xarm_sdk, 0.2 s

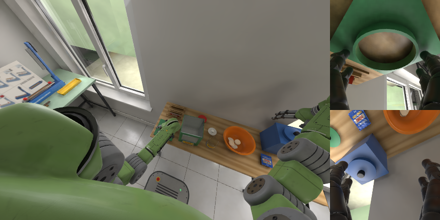R 633 -514 313, 18 -10 -98, 47 89 0, 126, tips 18 -74 147, 18 74 147, -18 74 147, -18 -74 147. L 486 180 39, 32 33 -89, -71 70 0, 124, tips 18 70 147, 18 -70 147, -18 -70 146, -18 71 147. Base. Head 22 55. Camera 101 26 863, 53 22 -82, 38 -93 0
right.set_servo_cartesian([633.4, -514.0, 312.8, 180.0, 12.0, 152.3])
right.set_gripper_position(850)
right.move_thumb(18.4, -73.9, 146.7)
right.move_index(18.4, 73.7, 146.7)
right.move_middle(-18.4, 73.7, 146.7)
right.move_ring(-18.4, -73.7, 146.7)
left.set_servo_cartesian([486.3, 180.5, 38.9, 179.9, 27.2, -134.6])
left.set_gripper_position(837)
left.move_thumb(18.4, 70.0, 146.6)
left.move_index(18.4, -70.2, 147.0)
left.move_middle(-18.4, -70.3, 146.2)
left.move_ring(-18.4, 70.5, 146.8)
base.move(0.0, 0.0, 0.0)
head.move(22.2, 54.6)

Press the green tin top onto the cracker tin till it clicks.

right.set_servo_cartesian([633.6, -514.1, 312.5, 180.0, 11.9, 152.3])
right.move_index(18.4, 73.6, 146.7)
right.move_ring(-18.4, -73.6, 146.7)
left.set_servo_cartesian([485.5, 180.1, 38.5, 180.0, 27.2, -134.6])
left.set_gripper_position(840)
left.move_thumb(18.4, 69.7, 146.5)
left.move_index(18.4, -70.6, 146.9)
left.move_middle(-18.4, -69.8, 145.9)
left.move_ring(-18.4, 70.2, 146.9)
base.move(0.1, 0.0, 0.0)
